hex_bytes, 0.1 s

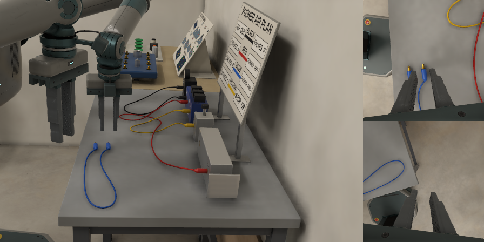R -219 376 807, 0 100 0, -35 0 -93, 28. L -187 532 1213, -2 99 12, 98 0 21, 28. Base. Camera 604, 3 38 92, 100 -7 0

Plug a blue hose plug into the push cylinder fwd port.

800800800800800800C897B38028B67E47FA81AC8E800800800
